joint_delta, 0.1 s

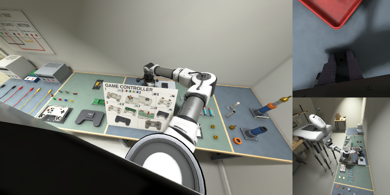R joints 21 92 -109 87 -86 71 -68, 762 200 17, 0 0 -100, 73 69 0, 22. Torso joints 675. Base. Head 21 54. Camera 239 26 658, 56 21 -80, 35 -94 0

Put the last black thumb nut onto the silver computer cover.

R502504504503503504492490 B500500500
